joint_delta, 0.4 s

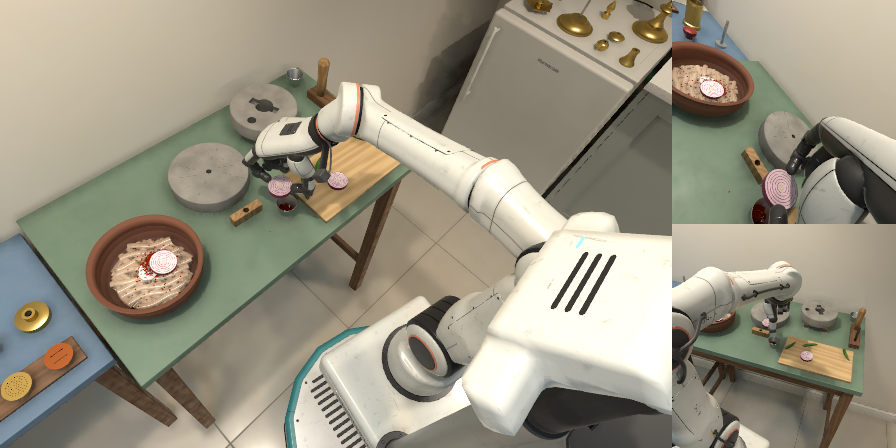R joints -1 -14 123 15 51 -64, 506 96 119, -1 -2 -100, 81 58 -2, 27, tips 23 33 156, 24 99 156, 9 64 89, -14 60 80, -31 60 72. Torso joints 375. Base. Camera 8 381 886, 39 -37 -84, -55 -83 11

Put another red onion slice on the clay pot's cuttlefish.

R362523483481454602485t501507498i501493498m500500500r499500501l501500500 B500500500
